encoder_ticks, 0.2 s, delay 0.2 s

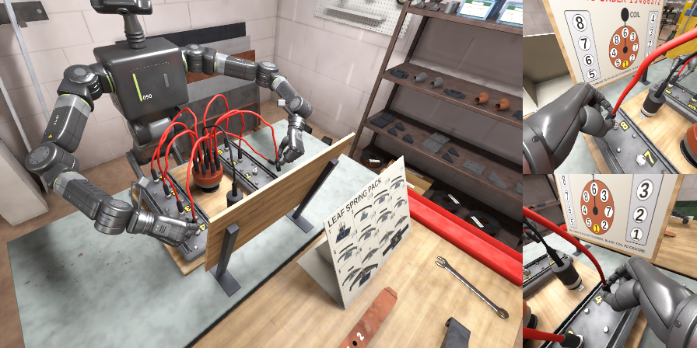R joints 66 38 -62 59 114 -54 -5, 614 -172 118, -21 66 -72, 94 33 3, 3, tips 17 34 124, 17 58 125, 6 45 63, -10 43 56, -22 42 51. L joints 80 46 -81 68 121 -48 0, 608 189 173, -16 -60 -78, -95 31 -4, 2, tips 9 -35 123, 16 -59 125, 7 -45 62, -10 -43 56, -22 -42 51. Torso joints 325. Base. Camera 1071 -338 764, -52 51 -68, 66 75 5
2796,2481,1343,2719,3342,1437,1994,3,17,34,124,17,58,125,6,45,63,-10,43,56,-22,42,51,2962,2566,1131,2819,3422,1503,2051,2,9,-35,123,16,-59,125,7,-45,62,-10,-43,56,-22,-42,51,325,0,0,2048

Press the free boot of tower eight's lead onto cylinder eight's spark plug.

2793,2482,1339,2720,3340,1437,1994,0,22,68,107,23,24,106,6,45,63,-11,42,56,-21,42,51,2897,2517,1183,2747,3482,1496,1964,0,22,-68,107,24,-24,105,7,-45,62,-11,-44,55,-21,-42,51,325,0,0,2048
